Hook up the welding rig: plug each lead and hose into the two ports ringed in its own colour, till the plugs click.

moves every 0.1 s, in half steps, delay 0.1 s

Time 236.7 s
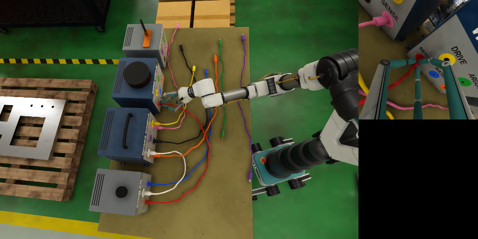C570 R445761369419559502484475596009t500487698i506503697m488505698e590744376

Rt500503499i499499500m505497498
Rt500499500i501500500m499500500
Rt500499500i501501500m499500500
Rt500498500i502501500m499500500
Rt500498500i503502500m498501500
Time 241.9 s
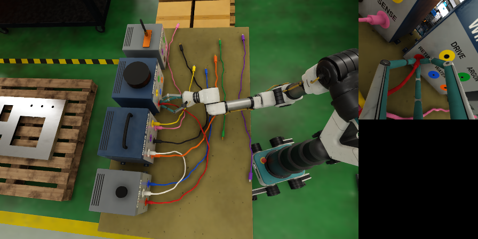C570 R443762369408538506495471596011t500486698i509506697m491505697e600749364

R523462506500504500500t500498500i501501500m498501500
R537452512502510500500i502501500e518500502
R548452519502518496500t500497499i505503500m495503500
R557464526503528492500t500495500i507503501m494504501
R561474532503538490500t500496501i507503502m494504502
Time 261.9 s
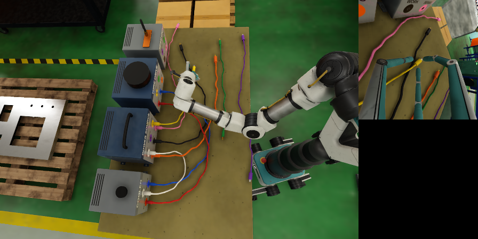C570 R483757416503567574588463530033t500477699i520511699m480512699e557735322

hold
R507504509496502500500t500501500i499499500m502499500
R514510523492506501500t500505499i494497498m506496498
R524520542484510502500t500501500i499500500m501499500
R529528553480514504500t500505499i493496498m507496498
R529532551480514504500t500498501i502501501m498501501
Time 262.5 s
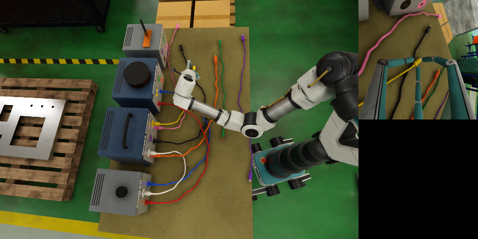C570 R485760420505571570589464529026t500480699i517510698m483509699e555734325

R524534540484510502500i502501501
R516536522490506501500
R509532509t500503500i499499501m502499501
R504524502t500505500i496498500m504498500
R502514500t500505500
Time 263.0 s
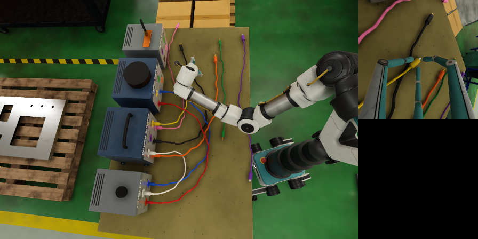C570 R489768426508577563591468527026t500481700i517510700m483509700e554734328

Rt500505500i495497500m504498500
Rt500505499i494496498m507496498
Rt500511496i486492494m515490494
Rt500518493i478488490m524485489
R504498498i483490492m521485490
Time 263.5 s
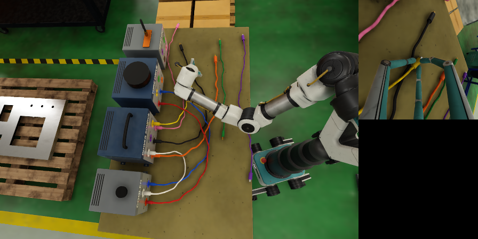C570 R488769426508577564591468527010t500487699i507504696m490509699e554734329

R504494498t500514495i488493496m516487493
R504488498t500508498i497498500m508488496
R508482497t500502500i504504503m498494500
R521478494t500503500i503503503m499493500
R537478488t500502500i505504503m497495500
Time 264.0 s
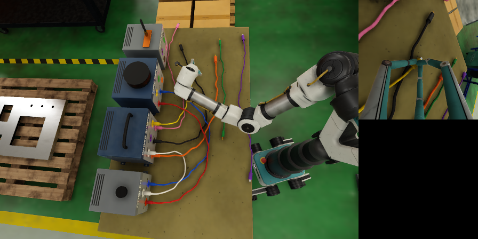C570 R489768426508577563591468527000t500490698i501499694m498508697e554734328

R547490485t500496501i510507504m492500502
R547502485
R535514488
R520518494t500496501i504503501m496502501
R510516495t500492501i508505501m492504501
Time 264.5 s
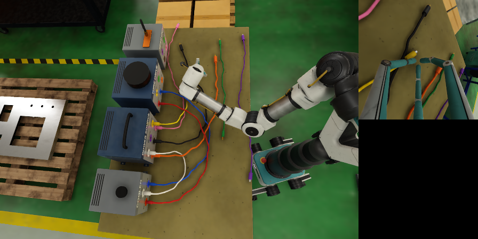C570 R497768424508577563591468527013t500486699i511506699m489507699e559737324

R504510496t500492500m492504500
R502504496t500494500
R502502496t500495500
R502500496
hold
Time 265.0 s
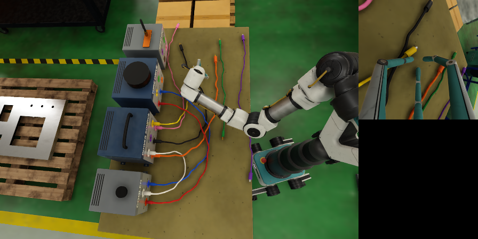C570 R497770423508577564591468527031t500477699i519511700m481511699e560737324

hold
hold
R496488496502500500500t500498501i501501500m499501500
R487476491504500500500
R468456483508500499500
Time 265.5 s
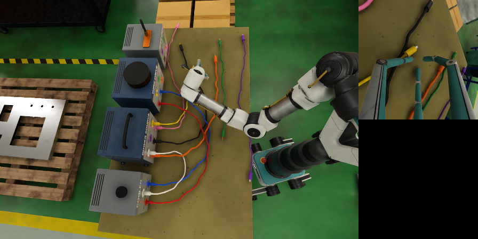C570 R496768423509576564591468526034t500476700i520512700m480512699e560737323

R451442475512500499500e469480507
R434440466516500498500
R428450463518502498500t500501500
R436466466516502498500
R451478473512500499500
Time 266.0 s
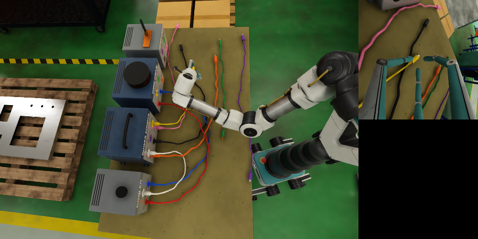C570 R484759417510569571591464522034t500476700i520512700m480512699e553732324

R472486483508500499500
hold
R498494496
hold
hold
R502498500
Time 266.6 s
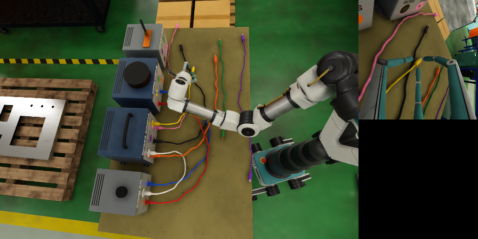C570 R480757415511567574590463521034t500477700i520512700m480512699e551731324

R506502503504500500500
R513512511508500499500
R524524520516502498500
R535538529524504498500
R539546532526504495500
R535548527522502496500
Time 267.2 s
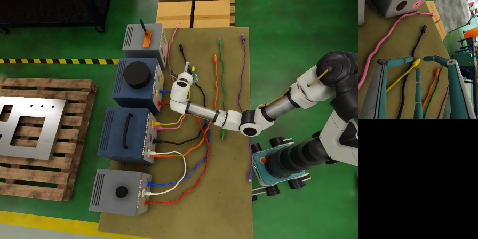C570 R484761419512560579590460516034t500477700i520512700m480512699e557735327

R530538517514502499500
R527526507
R530514499
R536506494
R539502492
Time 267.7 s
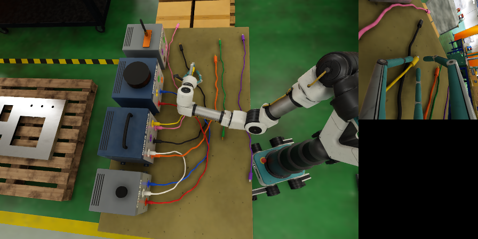C570 R490768423514553584590458512034t500476700i520512700m480512699e563739328

R541500492t500500499
R538502494
R530504495
R518508496
R506510497500500498500
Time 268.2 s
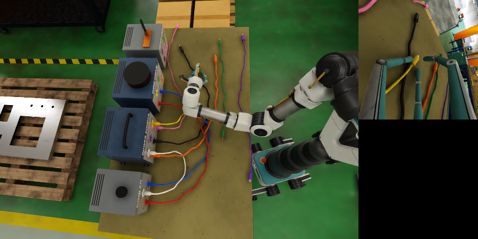C570 R496768422513553584590458512033t500477699i520512700m480512699e569742326

R498512498
R496512500t500499501
R496510500t500497502
Rt500495502
Rt500493503
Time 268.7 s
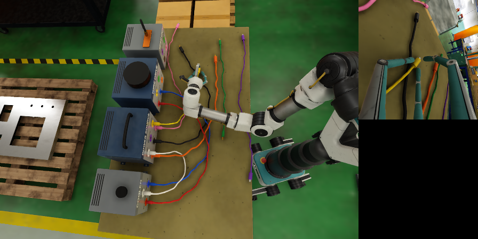C570 R496769421513553584590458512030t500482698i520512700m480512699e568741326

Rt500491503
Rt500490503
Rt500489503
Rt500488503
R502512502t500487503
R502516504t500497502i497498500m502499500
R502520504t500502501i495497500m504497500
R502522504t500502501
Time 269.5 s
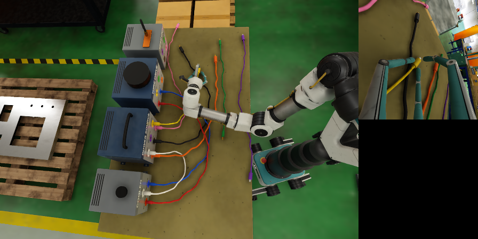C570 R495769421513552584590459512023t500486698i516510700m482510700e568741326

R507522505t500501501i495497500m504497500
R508522503t500499501i496498499m504498499
Rt500504499i491494496m510493496
Rt500509497i485491493m517489493
R510520503t500511496i483490493m519486492
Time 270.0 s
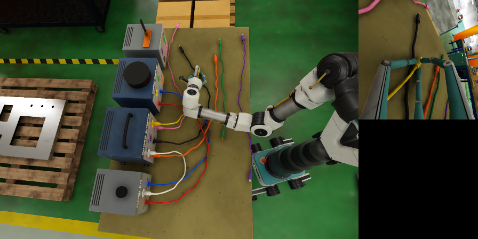C570 R494770422513552584590459512010t500491697i507504696m486512699e568741327

Ri488493495
R510514501
R510510501t500509498
R510496501
R510480501
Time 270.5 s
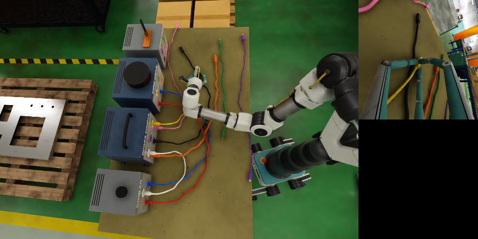C570 R495770422513552584590459512009t500491697i506502696m488512699e568741327

R508454501
R504430502
R502422498t500507498i494499499m511490496
R502434498
R502458498i495499499
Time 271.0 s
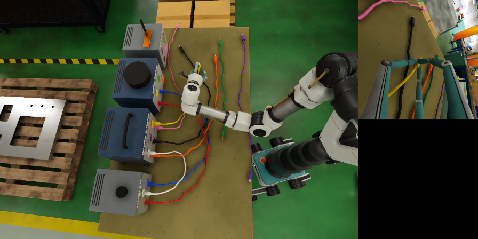C570 R496758422514553584590458512010t500489698i506501697m487511699e566740325

R502476498t500507498m510491496
Rt500506499i496500499m509492497
Rt500505499i497501499m508492497
Rt500504499i498501500m507493498
Rt500503499i500502500m505494498
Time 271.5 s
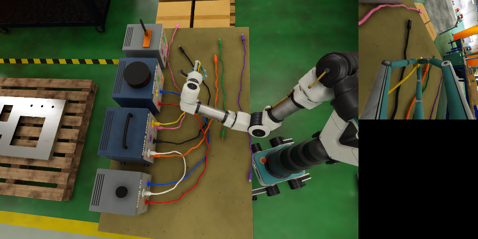C570 R496757422514553584590458512010t500489699i506502697m487511699e565740325

R498502498t500502500i502502501m504495499
R493506495t500501500
R483514490t500501500i503503501m503497499
R472522485t500501499i503503501m502498499
R462528482t500501499m501498499
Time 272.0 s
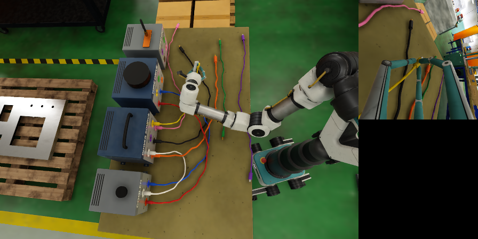C570 R493759421514553584590457512014t500487699i509505698m487510700e564739325

R458532480i502502501
R456532478t500504499i498499500m504497499
R458532478t500505499i496498499m506496498
R460530480t500506498i495497498m507495497
R464526481m506494498
